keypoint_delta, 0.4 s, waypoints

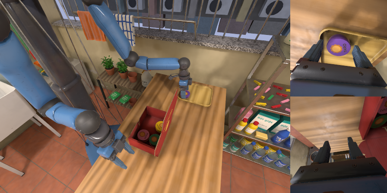R -98 539 189, 45 87 -21, 42 0 91, 50. L 251 641 663, 18 98 -9, 41 0 91, 83. Base. Camera 1574, -3 71 70, 100 5 0

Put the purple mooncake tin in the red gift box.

R500500500 L500501500489500478510500524
